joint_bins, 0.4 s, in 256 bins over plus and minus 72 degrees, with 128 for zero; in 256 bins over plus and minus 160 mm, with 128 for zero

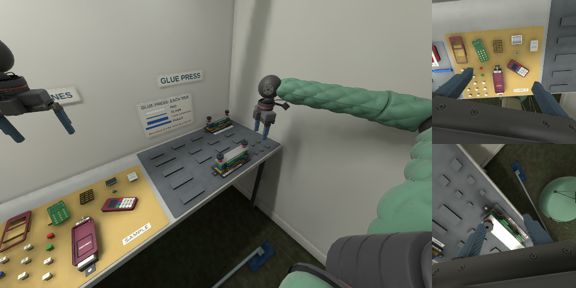R joints 111 78 -103 122 97 -94 144, 603 -451 194, 0 0 -100, -98 18 0, 70. L joints 109 59 -90 113 106 -101 56, 677 298 322, 0 0 -100, 0 -100 0, 110. Torso joints 578. Base. Camera 141 -35 551, 75 -31 -58, -38 -92 0

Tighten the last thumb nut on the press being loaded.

done
